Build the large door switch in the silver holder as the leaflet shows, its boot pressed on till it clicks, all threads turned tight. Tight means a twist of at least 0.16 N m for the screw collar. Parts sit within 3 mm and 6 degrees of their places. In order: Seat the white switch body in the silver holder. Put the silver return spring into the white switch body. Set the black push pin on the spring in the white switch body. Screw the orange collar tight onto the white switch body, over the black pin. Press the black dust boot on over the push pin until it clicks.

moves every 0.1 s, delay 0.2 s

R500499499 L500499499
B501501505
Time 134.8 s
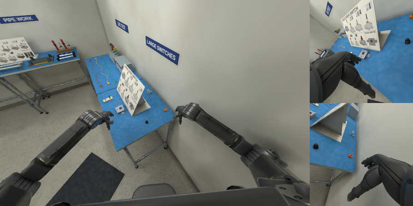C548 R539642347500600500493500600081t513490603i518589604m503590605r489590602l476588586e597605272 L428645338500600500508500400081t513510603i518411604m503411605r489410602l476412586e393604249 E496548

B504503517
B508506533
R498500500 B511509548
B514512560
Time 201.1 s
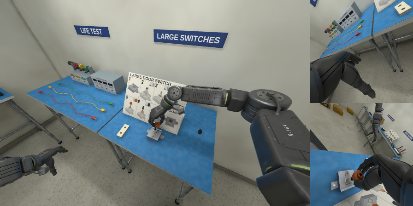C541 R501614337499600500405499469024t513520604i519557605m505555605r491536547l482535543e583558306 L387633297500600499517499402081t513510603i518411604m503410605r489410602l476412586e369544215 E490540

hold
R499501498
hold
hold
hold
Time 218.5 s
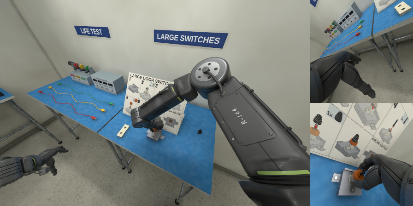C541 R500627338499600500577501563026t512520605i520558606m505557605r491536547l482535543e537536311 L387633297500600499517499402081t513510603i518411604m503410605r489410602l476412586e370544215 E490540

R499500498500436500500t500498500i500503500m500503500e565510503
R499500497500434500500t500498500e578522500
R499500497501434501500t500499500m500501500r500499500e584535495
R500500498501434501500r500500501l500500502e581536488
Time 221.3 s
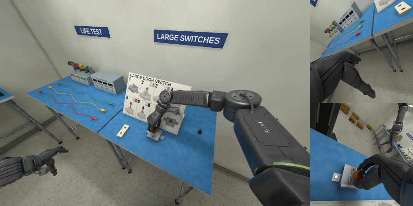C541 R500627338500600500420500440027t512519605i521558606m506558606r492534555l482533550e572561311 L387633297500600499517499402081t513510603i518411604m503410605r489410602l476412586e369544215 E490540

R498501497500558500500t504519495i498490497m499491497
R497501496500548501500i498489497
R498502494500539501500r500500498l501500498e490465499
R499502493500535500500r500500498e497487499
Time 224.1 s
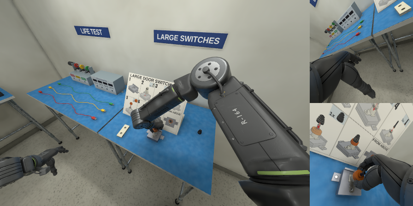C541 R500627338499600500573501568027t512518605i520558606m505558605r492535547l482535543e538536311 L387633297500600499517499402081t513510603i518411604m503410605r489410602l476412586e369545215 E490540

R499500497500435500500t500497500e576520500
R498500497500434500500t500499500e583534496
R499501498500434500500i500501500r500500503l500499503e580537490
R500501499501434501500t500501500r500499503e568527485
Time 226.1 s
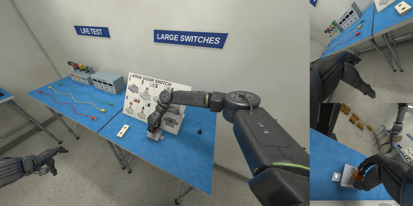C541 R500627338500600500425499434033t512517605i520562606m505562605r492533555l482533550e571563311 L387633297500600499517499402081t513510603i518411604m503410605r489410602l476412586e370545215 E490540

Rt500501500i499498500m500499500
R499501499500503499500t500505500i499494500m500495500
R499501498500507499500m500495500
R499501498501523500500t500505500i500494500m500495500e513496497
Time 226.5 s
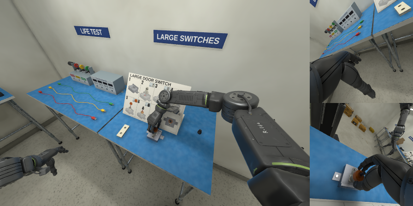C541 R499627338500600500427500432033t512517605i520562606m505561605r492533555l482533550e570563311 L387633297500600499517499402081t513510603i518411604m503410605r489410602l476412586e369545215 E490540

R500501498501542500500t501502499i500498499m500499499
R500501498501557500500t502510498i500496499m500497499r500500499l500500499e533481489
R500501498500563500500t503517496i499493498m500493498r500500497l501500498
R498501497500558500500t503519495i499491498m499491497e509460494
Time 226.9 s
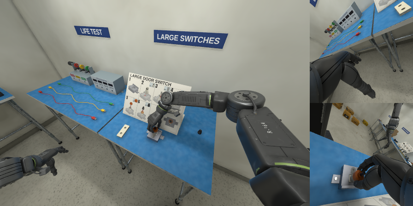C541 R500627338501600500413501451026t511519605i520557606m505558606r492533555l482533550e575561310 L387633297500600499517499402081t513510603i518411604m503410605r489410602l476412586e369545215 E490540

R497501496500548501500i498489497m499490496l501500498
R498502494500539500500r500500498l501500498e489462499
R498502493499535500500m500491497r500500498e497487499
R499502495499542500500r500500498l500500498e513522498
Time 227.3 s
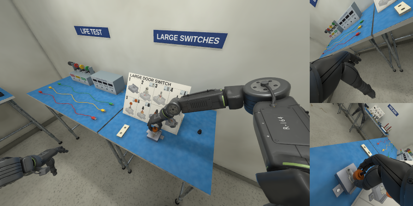C541 R499627338501600500402501518024t512521604i520558605m505557605r492533553l482533548e579546308 L387633297500600499517499402081t513510603i518411604m503410605r489410602l476412586e369545215 E490540

R500501498501554500500e516537499
R500501500502563500500t505518495r500500498l500500498
R499501500502567500500e485526509
R498501499502567501500e469513513
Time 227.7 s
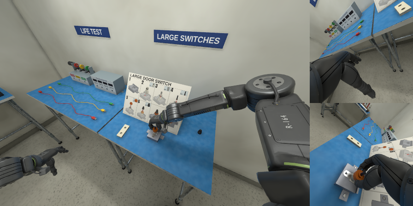C541 R500627338502600498422503562024t510521604i520557605m505557605r492533550l482533545e581548307 L387633297500600499517499402081t513510603i518411604m503410605r489410602l476412586e369544215 E490540

R498501498501567500500e454494515
R499501498501567499500m500492497r500501499l500501499e439478514
R500501498500567499500e431463508
R500501498500567498500e427460501
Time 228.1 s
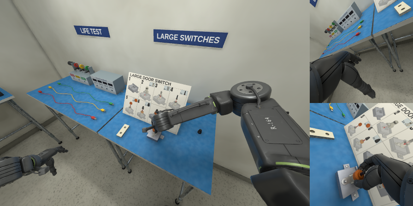C541 R499627338499600499490501599024t512521604i520557605m505557605r492533549l482533544e570553311 L387632297500600499517499402081t513510603i518411604m503410605r489410602l476412586e369544215 E490540

R500501499500565498500e431465494
R499500499501549498500r499501499l500501499e451478493
R499500499501528499500
hold
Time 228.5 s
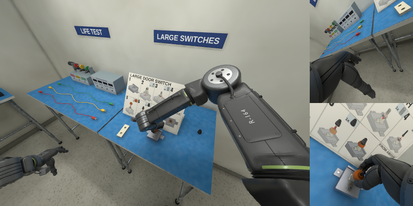C541 R500628338499600499563501577024t512521604i520557605m505557605r492534548l482534543e545541313 L387633297500600500517499402081t513510603i518411604m503410605r489410602l476412586e369545215 E490540

R500501498
Rr500501500
hold
Rt503516496i499492498m500494498
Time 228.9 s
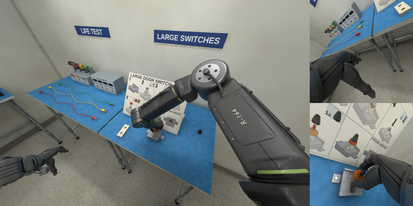C541 R500627339499600500580500560024t512521604i520557605m505556605r491535547l482535543e538538312 L387633297500600499517499402081t513510603i518411604m503410605r489410602l476412586e370545215 E490540

R499501498499497500500t501507498i500496499m500497499e502495499
R499501498500492500500t500499500i500501500m500501500r500499500
R499501499500475500500t500499500
R499500499500456500500t500499500i500502500m500502500e531493501
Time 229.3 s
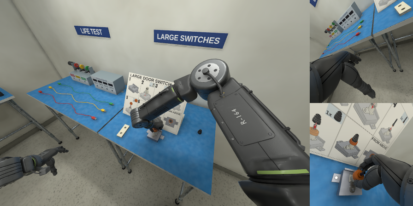C541 R500627338499600500579501561025t512520604i520557605m505557605r491536547l482535542e538538311 L387633297500600499517499402081t513510603i518411604m503410605r489410602l476412586e369544215 E490540

R500500499500442500500t500498500i500502500m500502500e548497502
R500500498500436500500t500498500i500503500m500503500e563506502
R499500497500435500500e577522501
R498501497500434500500e584534496
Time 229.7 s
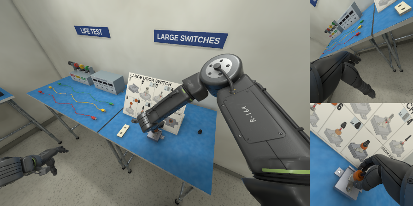C541 R500627339500600499538501593030t513517605i520560605m505559605r492535547l482535542e545534311 L387633297500600499517499402081t513510603i518411604m503410605r489410602l476412586e370544215 E490540

R500501498500434500500r500499503l501498502e580538490
R501501499501434501500l500498504e566527485
R501500498501440501500r500499506l500499503e548514485
R499501497500446502500t500501500l500500505
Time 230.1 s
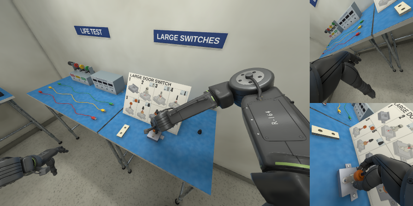C541 R499628338501600498461503592033t512516605i520562605m505561605r492534549l482534543e568543311 L387633297500600499517499402081t513510603i518411604m503410605r489410602l476412586e369545215 E490540

R498502494499451501500e500478496
R497500497500458502500r500500502e494481499
R497498500501465502500
R498498501502469502500
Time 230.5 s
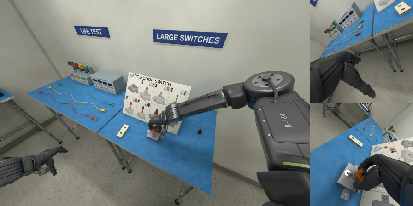C541 R500628337502600498412503548033t513517605i520562605m505562605r492533554l482533549e578544307 L387633297500600499517499402081t513510603i518411604m503410605r489410602l476412586e369544215 E490540

R498499498501469501500l500500501
R500500497500460500500r500501501
R500501497499448500500
R499500497499439501500e479541509
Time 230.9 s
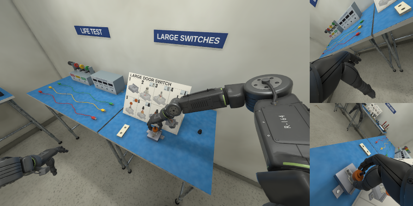C541 R500627339501600500401501512032t513517605i520562605m505561605r492533555l482533550e580546307 L387633297500600500517500402081t513510603i518411604m503410605r489410602l476412586e369544215 E490540

R498500497499435502500
R497499497500450502500
R498500497500471501500
R499500497
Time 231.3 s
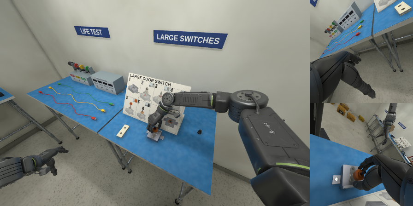C541 R500628338501600500417501444032t513517605i520562605m505561605r492534556l482533550e575561310 L387634297500600499517499402081t513510603i518411604m503410605r489410602l476412586e369545215 E490540

hold
hold
Rt500501500i500499500m500499500
R499501499500503499500t500505500i500495500m500495500
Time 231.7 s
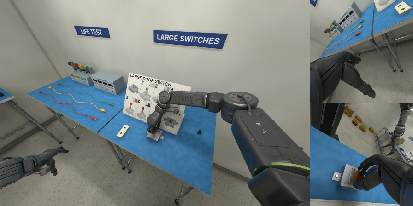C541 R499627338500600500427500432032t513517605i520562605m505561605r492534556l482533550e570563311 L387634297500600500517499402081t513510603i518411604m503410605r489410602l476412586e369545215 E490540

R499501498500507499500
R500501498501523499500t500505500i500495500m500495500e515496496
R500501498501542499500t500502500i500499500m500499500
R500501498501557500500t501510498i499496499m500497499r500500499l501500499e533481489
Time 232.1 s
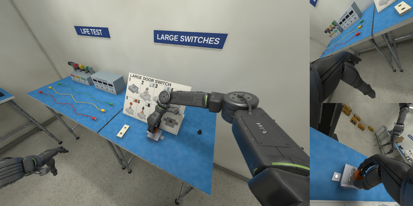C541 R499628338501600500423500436027t512519605i520559606m505558605r492534556l482533550e570563311 L387634297500600499517499402081t513510603i518411604m503410605r489410602l476412586e369545215 E490540

R500501498501564500500t503516495i499493498m500494497r500500497l501500498
R499500497500558501500t504519494i499491497m499491496e511458493
R497500496500548501500l500500498
R498501494499539501500r500500498l500500498e490465499
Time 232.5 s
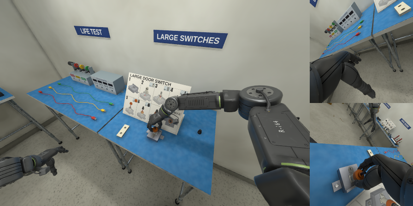C541 R500628338502600500400502496025t512521604i520558605m506558605r492534554l482533549e580556308 L387633297500600499517499402081t513510603i518411604m503410605r489410602l476412586e369544215 E490540

R498502493499535500500r500500498e498490499
R499501495500542500500m500492498r500500498l501500498e516522497
R499501498501554500500
R500501500502563500500r500500498l500500498
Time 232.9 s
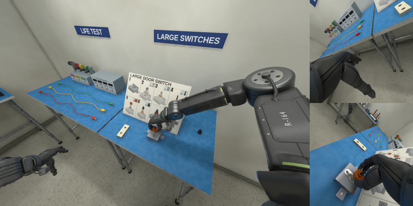C541 R500627338502600498410502543024t512521604i520558605m505557604r492534551l482533547e578541307 L387633297500600499517499402081t513510603i518411604m503410605r489410602l476412586e370544215 E490540

R499501500502567500500e485526509
R498500499502567500500e469513513
R498500498501567500500m500492497r500501498l500501498e453494515
R499501498501567499500e440477514
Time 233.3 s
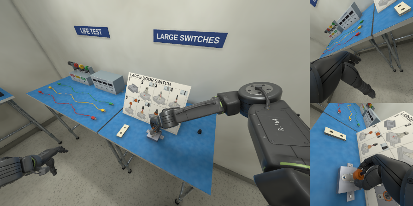C541 R499627338500600498461502592024t512522604i520558605m505557605r492534549l482533545e578553308 L387633297500600499517499402081t513510603i518411604m503410605r489410602l476412586e369544215 E490540

R500501499500567499500e431463508
R500501499500567498500e427460501
R500500499501566498500r499501499l500501500e431465494
R499499499501549499500e452477493
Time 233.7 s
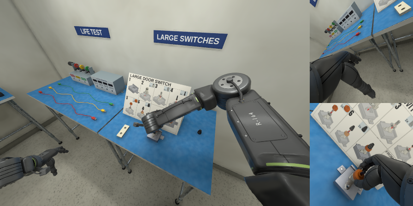C541 R499628338498600499538502593024t512521604i520558605m505557605r492535548l482534543e558548314 L387633297500600499517499402081t513510603i518411604m503410605r489410602l476412586e369545215 E490540

R499499499501528499500
hold
hold
hold
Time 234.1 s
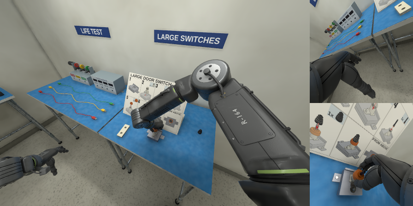C541 R500627339499600501579500561024t512521604i520558605m505557605r491535547l482535543e539538312 L387633297500600499517499402081t513510603i518411604m503410605r489410602l476412586e370544216 E490540

hold
Rt503515496i498492498m500494498r500501500
R499501498499497500500t501506499i499497499m500497499e503497500
R500501498499492500500t500499500i500501500m500501500r500499500e504494499
R500501498500475500500t500499500r500499500
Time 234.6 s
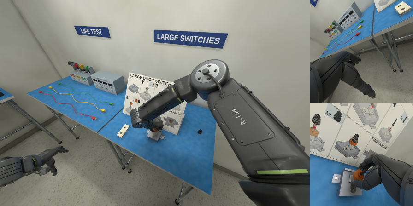C541 R500627339499600500580500560024t512521604i520558605m505557605r491536547l482535543e538538311 L387633297500600500517499402081t513510603i518411604m503410605r489410602l476412586e370544215 E490540

R499501498500456500500t500499500i501502500m500502500e531493501
R499500498500442499500t500499500i500502500m500502500e547497502
R499500497500436500500m500502500e563506502
R499500497500435500500i500501500e577520500
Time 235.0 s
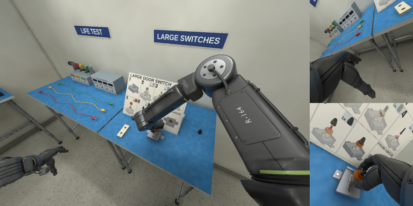C541 R500628339499600499555501584029t512518604i520559605m505559605r491535547l482535543e541535311 L387633297500600499517499402081t513510603i518411604m503410605r489410602l476412586e370544215 E490540

R499500497500434500500t500499500i500499500e584535496
R500501498500434500500i500499500e580538490
R501501499501435501500r500500501l500499502e568529485
R500501498501440501500i500501500m500501500r500500503e545514486
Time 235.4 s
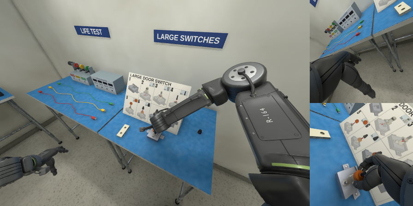C541 R499627338501600498479502598030t512518604i520560605m505560605r491535547l482535543e562540311 L387633297500600500517499402081t513510603i518411604m503410605r489410602l476412586e369544215 E490540

R499501497500446501500r500499503e521497491
R498502494499451501500r500500502l500500501
R498500497499458502500r500500502l500500501e494482499
R497498501501465502500r500500502
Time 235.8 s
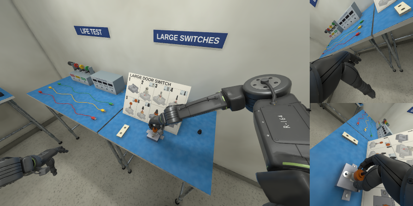C541 R499628337503600498420503560032t512517604i520561605m505561605r491534550l481534545e579547308 L387633297500600499517499402081t513510603i518411604m503410605r489410602l476412586e369544215 E490540

R498498501502469502500l500500501
R499500498501468501500r500500502l500500501
R500500497500460501500
R500501497499449500500r500499502l500500501
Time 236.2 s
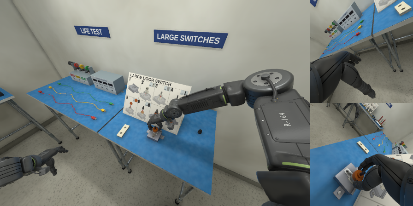C541 R500627339502600500402501521032t512517604i520561605m505562605r491534552l481534546e578543308 L387633297500600500517499402081t513510603i518411604m503410605r489410602l476412586e370544215 E490540

R499500497499439501500r500500502l501500501e477539510
R498500497499435501500
R497499497500449502500r500500501l500500501
R498499497500471501500l500500501
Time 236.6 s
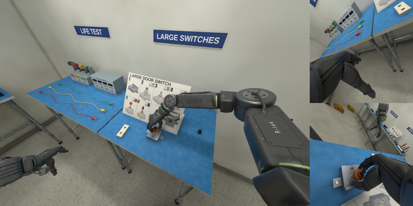C541 R500627338502600500408502461032t512517604i520561605m505562605r491534554l482534547e578559309 L387633297500600499517499402081t513510603i518411604m503410605r489410602l476412586e369544215 E490540

R499500497
hold
hold
Rt500501500l501499502
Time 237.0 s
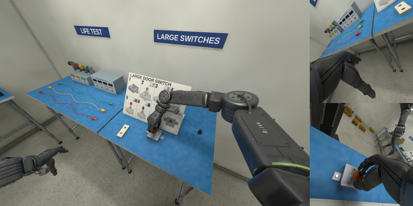C541 R500627338500600500427500432032t512517604i520561605m505562605r491534555l482534548e570563311 L387633297500600499517499402081t513510603i518411604m503410605r489410602l476412586e369544215 E490540

R499501498500503500500t500505500i500496500m500496500
R499500498500507500500
R500501498501523499500i500496500m500496500
R500501499501542499500t500499500i500501500m500496500e526490492
